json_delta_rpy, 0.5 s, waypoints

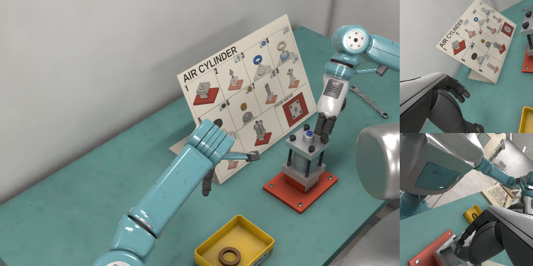R 495 -135 171, 1 1 -100, -48 88 0, 7, tips 15 31 124, 16 63 126, 6 44 74. L 526 189 172, 0 0 -100, -96 28 0, 57, tips 15 -10 124, 21 -83 126, 4 -83 125. Base. Camera -159 616 1005, 64 -40 -66, -52 -85 0

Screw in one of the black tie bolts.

{"right": {"position": {"x": -1.5, "y": 0.7, "z": -1.1}, "rotation": {"roll": -0.2, "pitch": 0.8, "yaw": 11.3}, "grip": 0.00, "thumb": {"thumb_x": 0.6, "thumb_y": 10.7, "thumb_z": -2.5}, "index": {"index_x": 1.5, "index_y": -14.1, "index_z": -3.9}, "middle": {"middle_x": 0.0, "middle_y": 0.1, "middle_z": -2.4}}, "left": {"position": {"x": -0.4, "y": -0.1, "z": 0.1}, "grip": 0.61, "thumb": {"thumb_x": 0.1, "thumb_y": 0.1, "thumb_z": 0.0}, "index": {"index_x": 0.0, "index_y": -0.2, "index_z": 0.0}, "middle": {"middle_x": 0.0, "middle_y": -0.1, "middle_z": 0.0}}, "base": {"forward": 0.1, "left": 0.0, "turn_left": 0.0}}
